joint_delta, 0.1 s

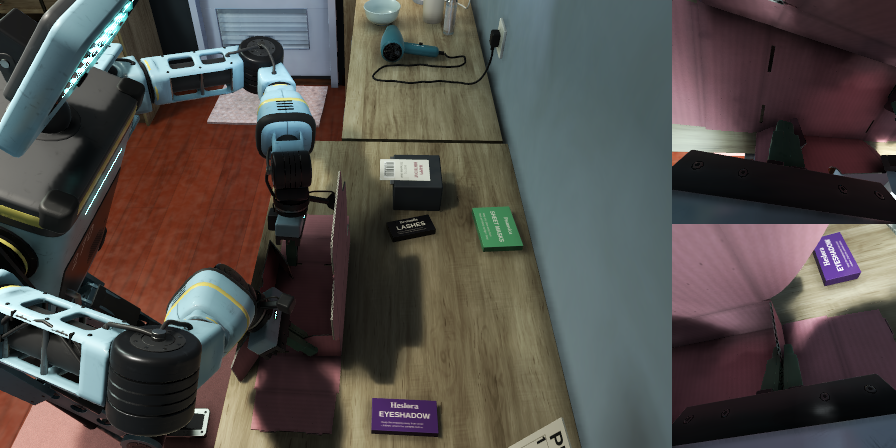R joints 126 26 -128 123 -147 71 -62, 499 -114 30, 66 2 -75, 3 -100 0, 2. L joints 113 34 -99 110 -91 71 -105, 444 83 47, -5 -20 -98, 0 -98 20, 0. Torso joints 397. Base. Camera 616 -687 914, -7 71 -70, 100 7 -3

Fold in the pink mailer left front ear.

R492500495488502485494498 L488569516519488457455501
